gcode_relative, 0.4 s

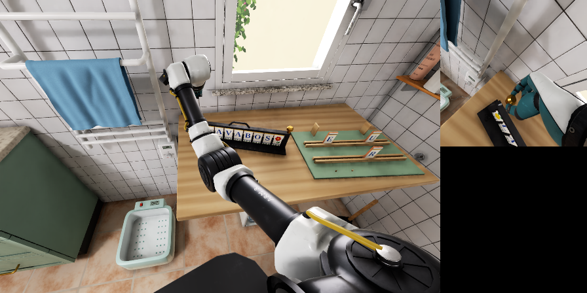R 698 -221 166, 0 0 -100, 99 -13 0, 11, tips 15 29 124, 15 65 125, 7 45 63, -10 43 56, -22 42 51. Base. Camera 91 -40 570, 62 -33 -72, -45 -89 2

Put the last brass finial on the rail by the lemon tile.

G91 G1 X-1.5 Y1.3 Z-17.1 A0.0 B0.0 C0.0 S0.0
